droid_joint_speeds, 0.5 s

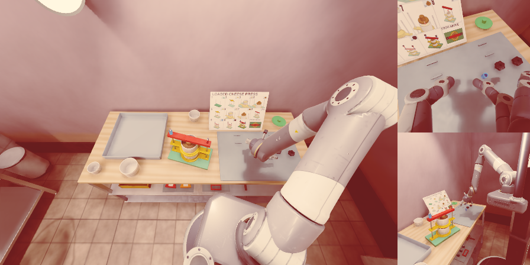R joints 19 49 21 133 34 -49 79, 589 -16 145, 63 -9 -77, -14 -99 0, 40, tips 0 -33 176, 30 122 159, 0 30 178, -30 125 157. Torso joints 943. Base. Head 19 55. Camera 8 181 981, 54 19 -82, 33 -94 0

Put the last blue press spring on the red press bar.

[0.27, 0.31, -0.11, -0.23, -0.36, -0.05, 0.06, 0.73, 0.000, 0.000, 0.000, 0.000, 0.000, 0.000, 0.000, 0.000, 0.000, 0.000, 0.000, 0.000, 0.000, 0.000, 0.000, 0.000, 0.00, 0.00]
